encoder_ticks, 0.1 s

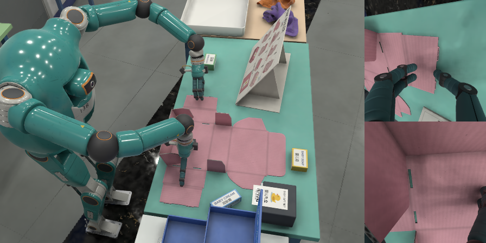R joints 90 36 -89 70 91 -70 -38, 547 -106 -4, 0 1 -100, 0 100 1, 126, tips 0 -102 125, 12 102 129, -12 102 129. L joints 69 65 -66 83 101 -58 -66, 544 247 27, 12 -39 -91, 6 92 -39, 33, tips 0 25 145, 12 -24 146, -12 -25 147. Torso joints 466. Base. Camera 750 -878 1139, -17 64 -75, 98 19 -6
3068,2462,1041,2843,3082,1254,1617,126,0,-102,125,12,102,129,-12,102,129,2831,2783,1293,2990,3191,1385,1300,33,0,25,145,12,-24,146,-12,-25,147,466,0,0,2048

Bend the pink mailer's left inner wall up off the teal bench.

3065,2434,1022,2811,3070,1243,1620,126,0,-91,134,12,92,136,-12,92,136,2836,2777,1293,2990,3188,1385,1306,33,0,26,145,12,-24,146,-12,-25,146,465,0,0,2048
